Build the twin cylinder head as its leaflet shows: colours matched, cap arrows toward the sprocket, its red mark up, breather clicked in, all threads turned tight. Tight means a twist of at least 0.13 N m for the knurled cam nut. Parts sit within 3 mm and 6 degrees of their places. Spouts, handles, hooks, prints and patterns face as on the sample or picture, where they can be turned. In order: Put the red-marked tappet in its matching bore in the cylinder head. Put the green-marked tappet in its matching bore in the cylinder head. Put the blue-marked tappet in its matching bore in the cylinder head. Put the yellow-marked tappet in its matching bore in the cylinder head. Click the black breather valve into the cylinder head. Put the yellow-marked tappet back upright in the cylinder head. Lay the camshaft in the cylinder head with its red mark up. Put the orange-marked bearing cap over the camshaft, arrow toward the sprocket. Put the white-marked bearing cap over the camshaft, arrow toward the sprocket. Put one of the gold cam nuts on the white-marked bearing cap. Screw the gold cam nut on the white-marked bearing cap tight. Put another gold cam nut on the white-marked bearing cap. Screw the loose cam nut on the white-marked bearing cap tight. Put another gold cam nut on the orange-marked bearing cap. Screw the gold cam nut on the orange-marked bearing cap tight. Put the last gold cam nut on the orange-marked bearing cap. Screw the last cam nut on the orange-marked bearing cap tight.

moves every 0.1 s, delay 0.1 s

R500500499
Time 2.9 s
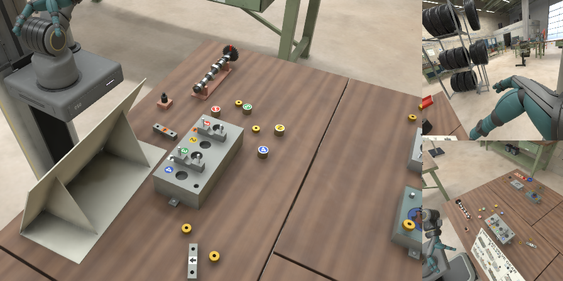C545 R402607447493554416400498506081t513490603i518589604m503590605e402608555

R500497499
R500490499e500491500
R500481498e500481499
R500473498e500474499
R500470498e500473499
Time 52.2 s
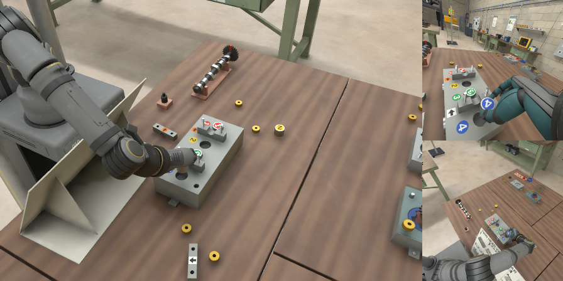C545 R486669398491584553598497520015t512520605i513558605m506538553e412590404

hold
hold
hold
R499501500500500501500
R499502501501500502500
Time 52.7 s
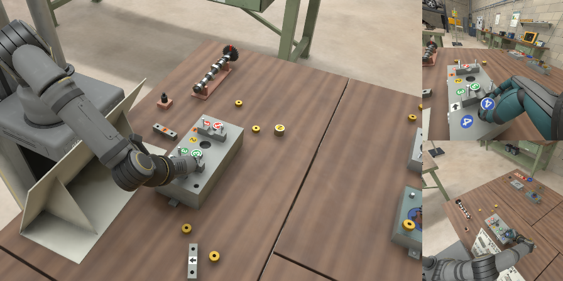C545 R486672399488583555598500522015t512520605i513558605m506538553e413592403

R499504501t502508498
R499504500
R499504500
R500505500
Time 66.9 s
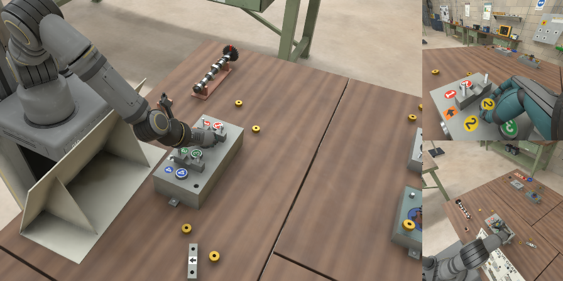C545 R500677427507583555599500487016t514519605i513557605m506538552e419583416

Rt500503500i500498500
Rt500499500i500501500
Rt500499500i500501500
Rt500498500i500502500
Rt500498500i500503500
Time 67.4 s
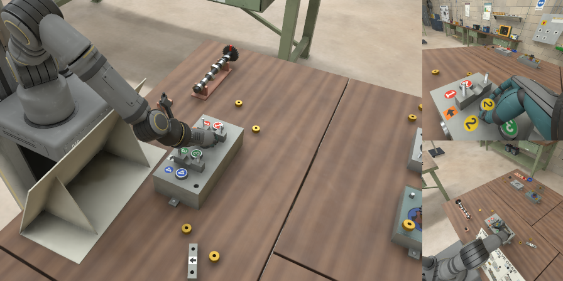C545 R500677427507583555599500487018t514517605i513558605m506538552e419583416

Rt500496500i500506500m500500502
Rt499495500i500507500m500499505
Ri500507500m500498506
Rt498496499i499506500m500499506
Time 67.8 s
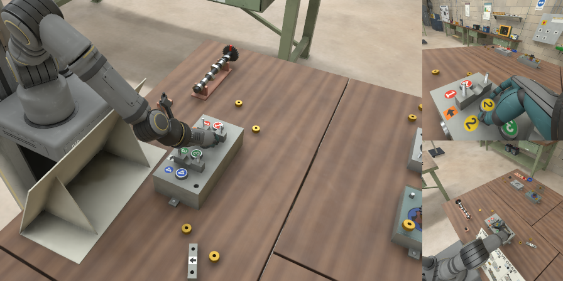C545 R500677427507583555599500487024t514514605i513565605m506536558e419583416

Rm500500505
Ri500502500
Rt499501500i500501500m500501502
Rt500505500i500496500
Rt500510500i500492500m500500498
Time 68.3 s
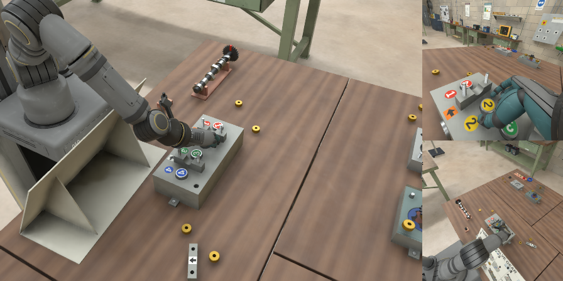C545 R500677427507583555599500487027t513512604i513566605m506537562e419583416

Rt501511499i501490499
R500499500t500510499i501491499m500500497
R500492501500499501500t500509499i501492499m500500497
R500481502501497500500t500506499i500495499
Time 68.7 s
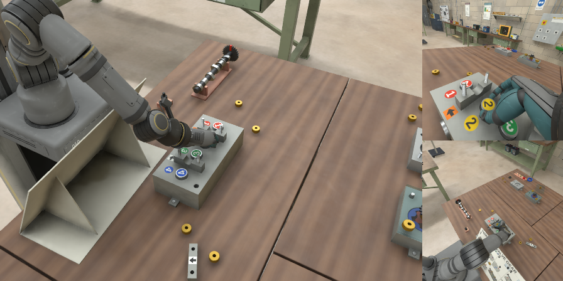C545 R500677427507583555599500487016t513520604i513559605m506537559e419583416

R498464506501490500500t500503500i500497500m500500497
R496452512502484500500t500502500i500498500
R494448518502479500500
R491450523502477500500t500504499i500497499
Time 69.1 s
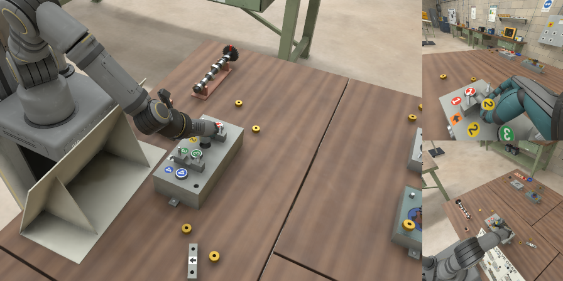C545 R499665429500583556600500499016t513519604i513559605m506537556e416578422

R489456527502476501500t501505499i501496499
R487462530502476501500t501506499i501495499
R486468534503476501500t501506499i501494499m500501498
R485474537503476501500t501507498i501493498
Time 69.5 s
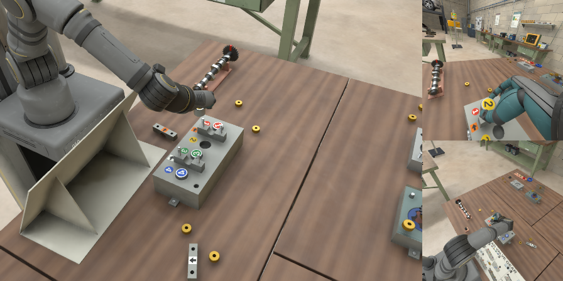C545 R495650439484582556596501527015t513520604i513559605m506537556e414574427

R484480539503477501500i501492498
R484485540502477501500t501509498i501491498m500500499
R483491541502477501500
R483497542502476501500
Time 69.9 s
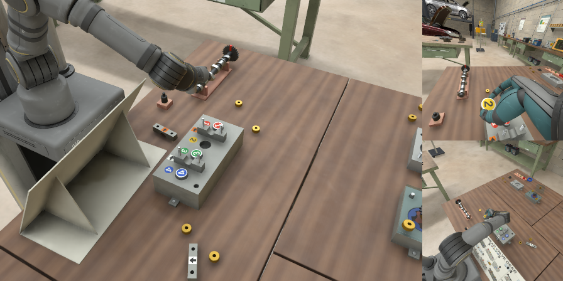C545 R489644452468580551585501552015t513520604i514559605m506538554e415574430

R483503542502476501500
R483508542502477501500t501505499i500494499
R484513541502477502500t501503500i500497500m500500501
R484519539502477502500m500500502
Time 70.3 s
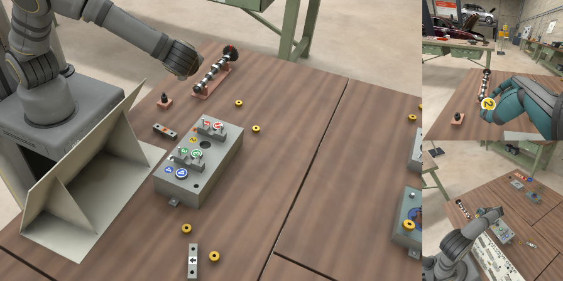C545 R482646468452578540565501576016t513520604i513559605m506537553e419575431

R485525537502477502500t500503500
R486530535501477502500i500496499m500500502
R487535533501477502500
R488540530501477502500t500506499i500495499
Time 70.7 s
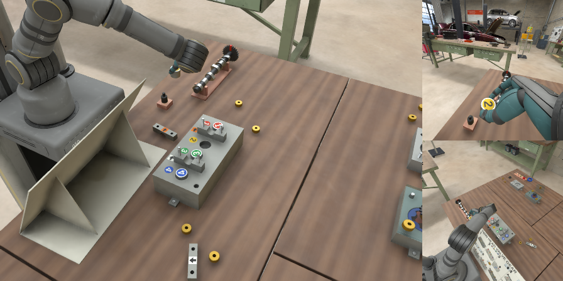C545 R476655480441576526542501591016t513520605i513559605m506537556e429582431

R489546526501477501500t501507499i501494499
R491549522501477501500t501508499i501493499m500500499
R493546516501480501500t501508498i501492498m500500498
R495539511500484501500t501509498i501491498
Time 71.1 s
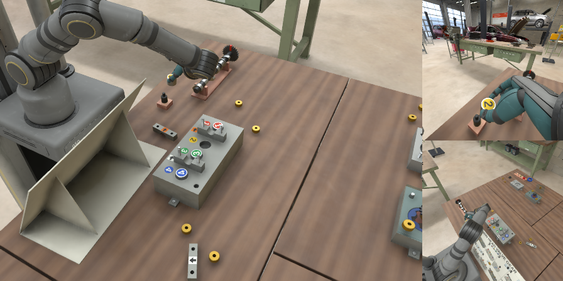C545 R473669488435575512518500598015t513520605i513559605m506537556e442594434

R497525505i501490498m500500498
R498512502500496500500i501491498
Rt501508498i501492498
Rt500505499i500495499
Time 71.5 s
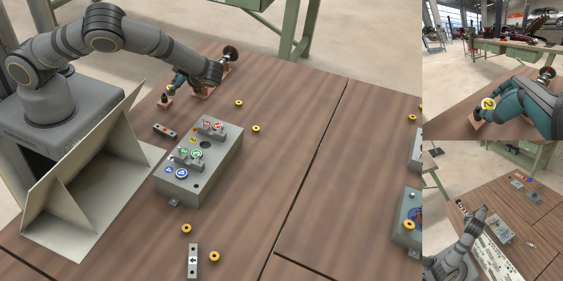C545 R472678490433574505508500600015t513520605i513559605m506537553e446599436

R500499499t500504499i500496499m500500501
Rm500500502
Rm500500503
R500498498
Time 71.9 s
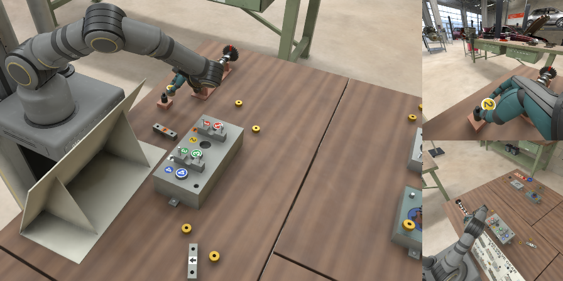C545 R472678490433574505508500600016t513520604i512559605m506537556e446599436

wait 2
R500499499
hold
R500499499
hold
R497502499t500506499i501495499
R493507500i501494499
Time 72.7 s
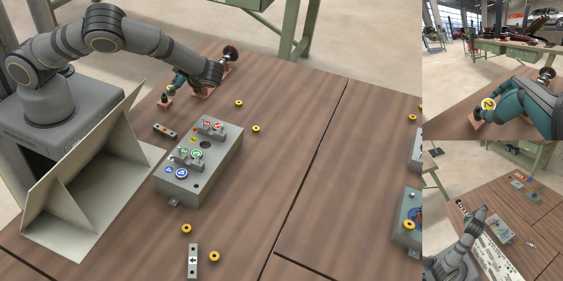C545 R472678489433574505508500600016t513520604i512559605m506537556e445599436

R489512501m500500499
R486515501
R486514500
R487513500t501507499i501494499
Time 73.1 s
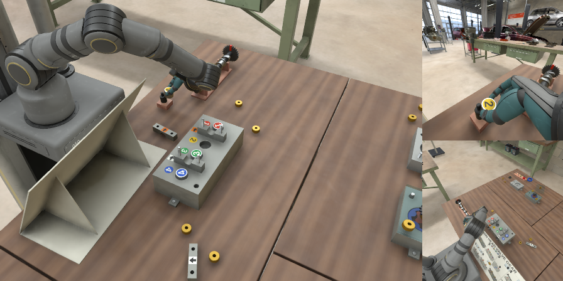C545 R469682490433574505508500600014t513521604i513558605m506537555e446599435

R491508500t500504499
Rt500504499i500497499m500500499
R498501499t499497501i499503501m499499507
Rt500501500i500499500m499499506
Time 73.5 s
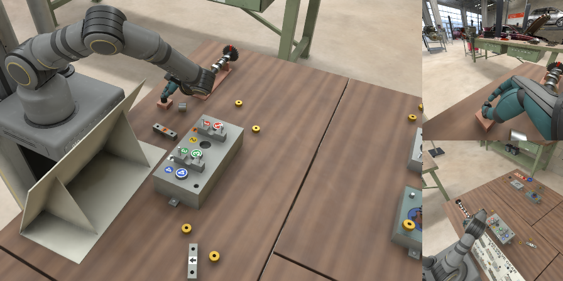C545 R466684490433574505508500600005t513527603i514552604m506537555e446600435

Rt499498501i499503501m500500506
Rt500502501i500498501
Rt500502501
Rt500504500i500496500
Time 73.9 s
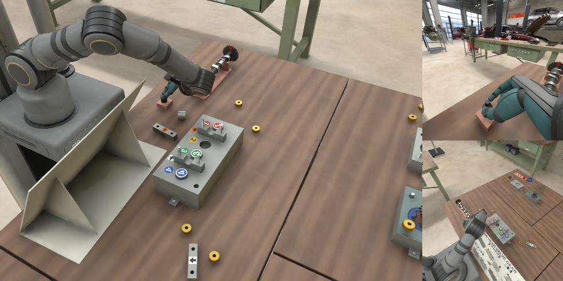C545 R466685490433574505508500600007t513526604i513554605m506537562e446600435

Rt500505500i501495500
Rt500505500i501495500
Rt500504500i501495500
Rt500502499i500497499
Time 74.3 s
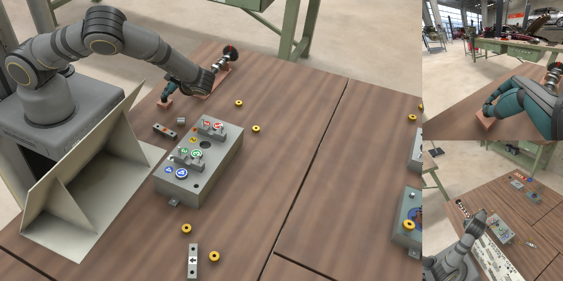C545 R466685490433574505508500600001t513530605i514550606m506537562e445600435

Rt500508497i500493497m500500499
Rt501513495i502488495m500500497
Rt501514495i502487495
Rm500500497
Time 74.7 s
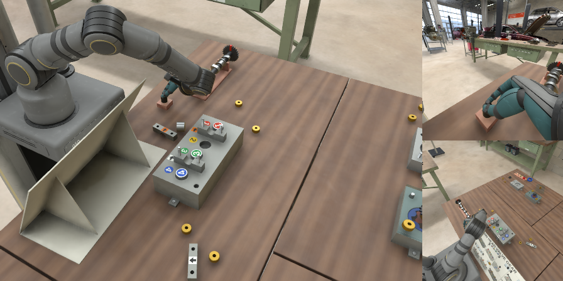C545 R466685490433574505508500600000t513531604i514550605m506537560e446600435

Rt501511496i502489496m500500497
Rt500507498i501493498
Rt500505498i501494498m500500497
hold
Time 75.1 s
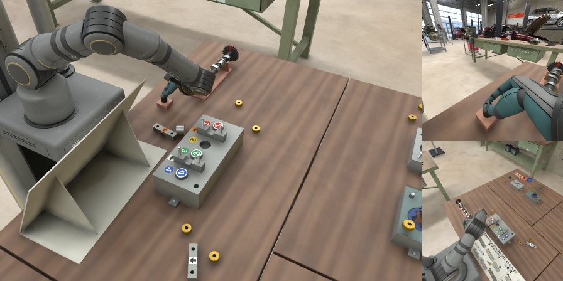C545 R466685490433574505508500600000t513531604i513550606m506537557e446600435

Rm500500498
Rt500506498
hold
hold
R500492499
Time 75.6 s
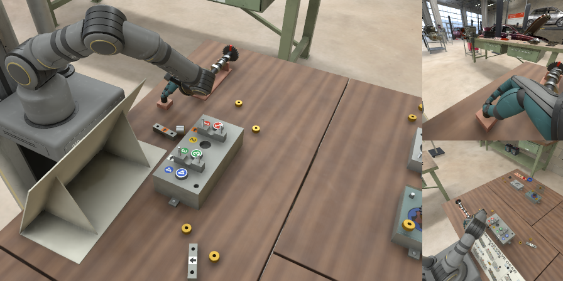C545 R466685490433574505508500600000t513530604i513549605m506537555e446600435

R500481498500501500500
R502463492500507500500
R504449483500514500500
R507442472500520500500
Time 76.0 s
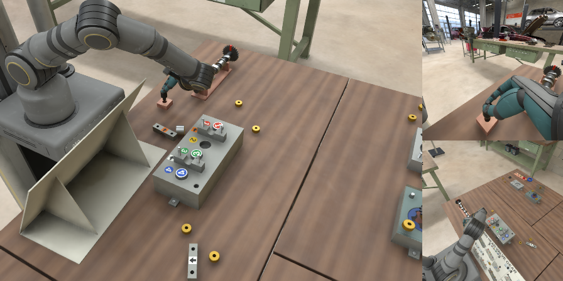C545 R467675488434574509514500599000t513530604i513549605m506537555e440592433

R508442464500523500500
R510449458500524500500t501508498i501492498m500500499
R511455455500524500500t501510497i502491497
R512462452501524501500t501511497i502489496m500501498
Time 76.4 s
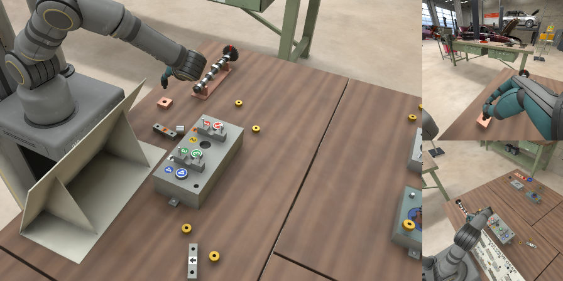C545 R470656476440575527541500591000t513531604i514549606m506537554e425580429

R513467450501524501500t501512496i502488495
R513473448501524500500t501513495i502487494
R513478447500524500500i501487495
R513483447500524500500
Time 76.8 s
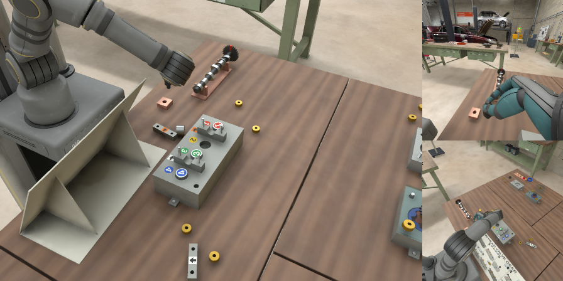C545 R475646459450575544565500576000t512531604i514548605m506538553e416575428

R514486447500524501500i501488496
R514490447500524500500
R513493446500524500500
R513496445500525500500
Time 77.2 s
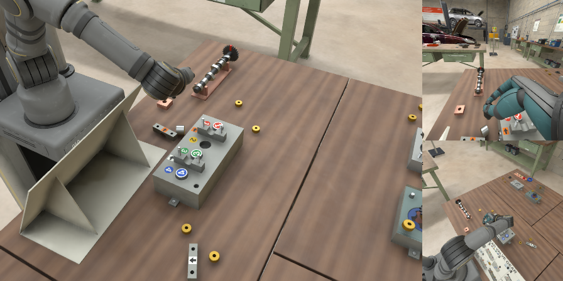C545 R480642441464574556584500554000t512531604i513549605m506538553e412574426

R513499445500525500500
R514503445500525500500
R514507445500524500500
R514511445500524500500
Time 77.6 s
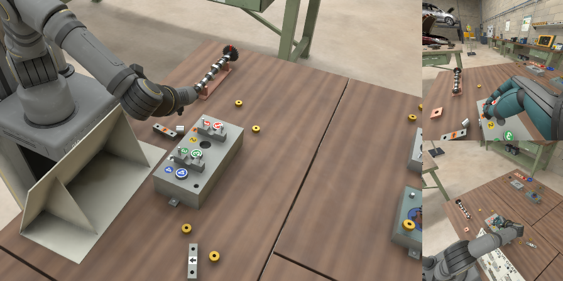C545 R486643423482574565596500527000t512531604i513548605m506538553e411576421

R514515446500524500500
R513521446499525500500
R513527447499525500500
R512537449500525500500
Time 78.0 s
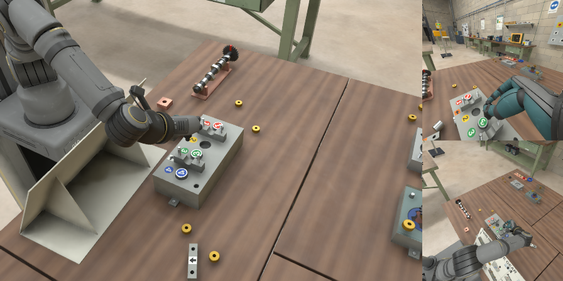C545 R492651402503574567600500495000t512531604i513548605m506538553e411580415

R512543454500524500500
R509544464500520500500
R506539476499516500500
R503525487
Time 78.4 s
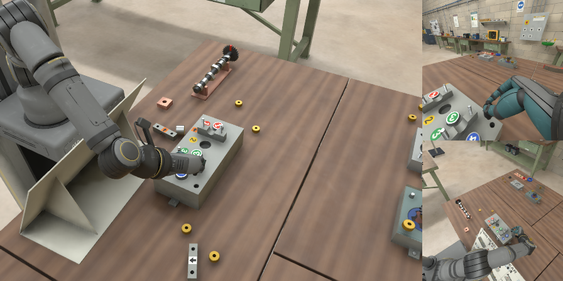C545 R495663391517574565597500474000t512531604i513548605m506538553e413586408

R501512495
hold
hold
hold
R500500500
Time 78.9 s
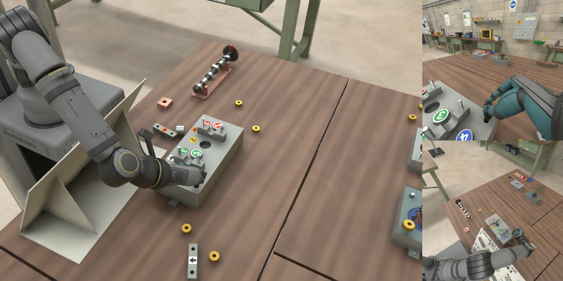C545 R496667390520575564596500470000t512531604i513548605m506538553e413587407

hold
R499500500501501499500
R499501500502501498500
R498502501504500496500
R497502501505500495500
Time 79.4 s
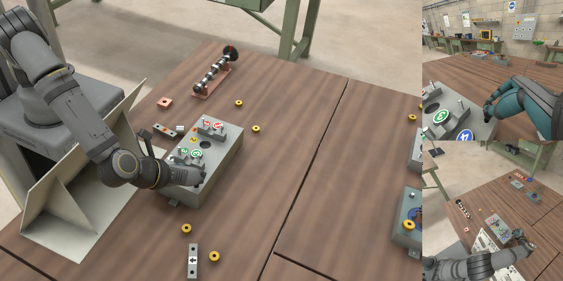C545 R495667390522573565595499470000t512531604i513548605m506538553e413588406

R497503501504500496500
R498505500
R500507501
R500509500e505505498
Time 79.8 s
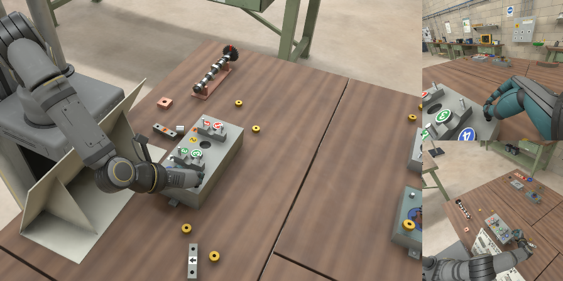C545 R495668390524570568595496470000t512531604i513548605m506538553e412590404

R500508500
hold
R500503500
hold
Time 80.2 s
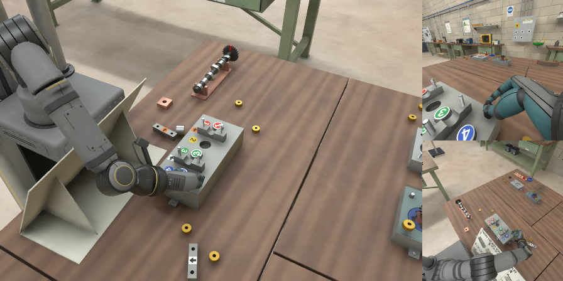C545 R495671390524570568595496470000t512531604i513548605m506538553e413591404

hold
R500504499
R500507499
R500510499
R500511500
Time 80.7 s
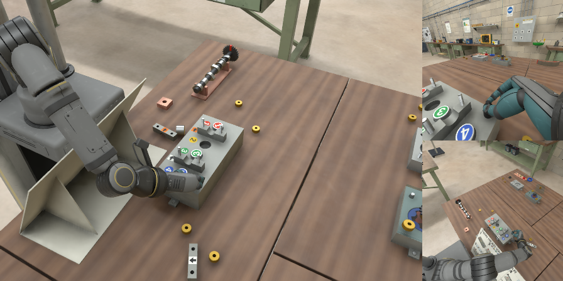C545 R495672390524570568595496470000t513530604i513548605m506538553e413592403

R499511500
R499514500
R499516500
R500518500
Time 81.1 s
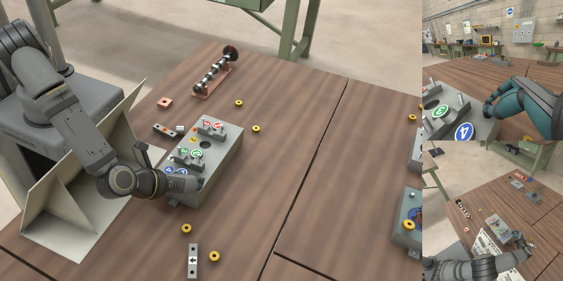C545 R495672390525569568595495470000t514530604i514548605m506538553e414592403

R499518501500500502500
hold
hold
R500513501t499512496i501489496
